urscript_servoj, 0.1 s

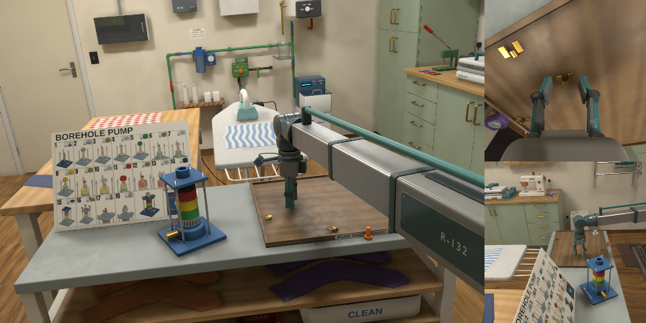R joints -10 88 204 204 0 -88 -60, 904 156 35, 0 0 -100, 94 -34 0, 46. Torso joints 663. Camera -205 356 581, 94 -5 -35, -9 -99 -8
servoj([-0.1798, 1.5350, 0.204, 0.204, 0.0017, -1.5344, -1.0418])
rq_move(132)
set_torso([0.663])

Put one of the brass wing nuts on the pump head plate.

servoj([-0.1798, 1.5213, 0.205, 0.205, 0.0016, -1.5211, -1.0372])
